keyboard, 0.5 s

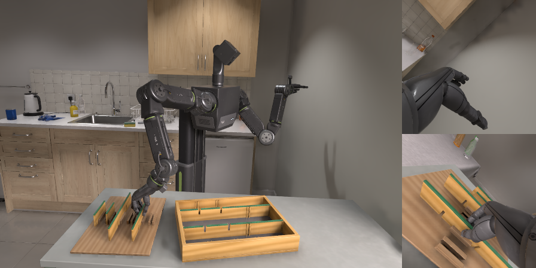R -208 536 888, 2 100 0, -100 2 -7, 2, tips 13 31 105, 17 46 106, 3 45 105, -11 42 103, -23 41 92. L 642 95 1678, 99 -3 12, 12 0 -99, 81, tips 13 10 103, 18 -89 104, 3 -90 105, -11 -90 102, -24 -88 86. Base. Camera 578, 1 24 97, 100 -3 0

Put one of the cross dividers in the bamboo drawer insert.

R> r47 x2
